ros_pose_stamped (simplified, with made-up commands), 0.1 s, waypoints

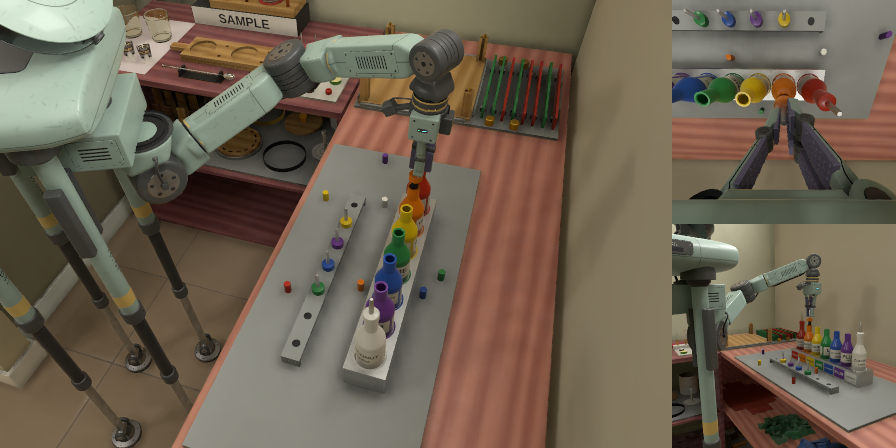R 774 -98 259, -3 1 -100, 40 92 0, 7. Base. Camera 554 -883 981, 4 67 -74, 99 -10 -4
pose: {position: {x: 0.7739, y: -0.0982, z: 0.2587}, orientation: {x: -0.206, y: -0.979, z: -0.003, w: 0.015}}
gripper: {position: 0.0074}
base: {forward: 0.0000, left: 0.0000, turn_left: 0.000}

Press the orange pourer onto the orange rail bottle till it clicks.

pose: {position: {x: 0.7739, y: -0.0982, z: 0.2387}, orientation: {x: -0.206, y: -0.979, z: 0.000, w: 0.001}}
gripper: {position: 0.0000}
base: {forward: 0.0008, left: -0.0003, turn_left: 0.000}
